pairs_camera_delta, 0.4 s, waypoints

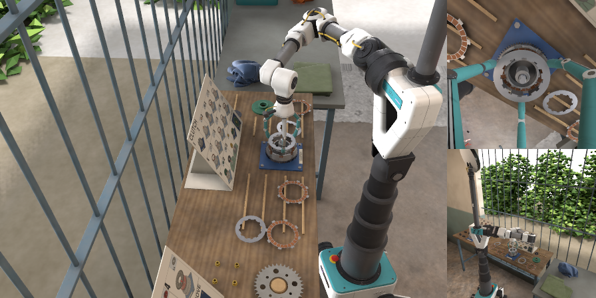R 237 -34 1720, 5 73 68, 3 -68 73, 105, tips 0 -59 199, 51 30 200, -51 30 200. Base. Camera 1257, -5 -73 -68

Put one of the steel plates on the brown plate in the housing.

position x=+1 y=+2 z=+4 rotation rx=+0.1 ry=+0.1 rz=-0.1 grip=-14 thumb thumb_x=+0 thumb_y=+1 thumb_z=+0 index index_x=-2 index_y=-1 index_z=+0 middle middle_x=+3 middle_y=-1 middle_z=+0 | base forward=+0 left=+0 turn_left=+0.0
